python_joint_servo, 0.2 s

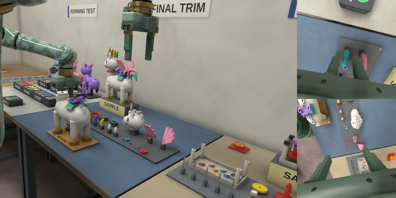R joints 122 40 -107 100 -104 104 -62, 481 -193 302, 0 0 -100, 100 -7 0, 76. L joints 76 42 -88 88 102 -93 -20, 509 247 51, 0 0 -100, 100 -7 0, 28. Torso joints 339. Base. Camera -50 -652 355, 77 59 -25, 62 -78 8
right.servo_j([2.124, 0.695, -1.866, 1.752, -1.822, 1.819, -1.077])
right.gripper.move(0.076)
left.servo_j([1.319, 0.740, -1.529, 1.528, 1.787, -1.616, -0.344])
left.gripper.move(0.028)
torso.move(0.339)
base.move(0.000, 0.000, 0.000)

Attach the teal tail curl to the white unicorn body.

left.servo_j([1.295, 0.732, -1.529, 1.511, 1.758, -1.590, -0.360])
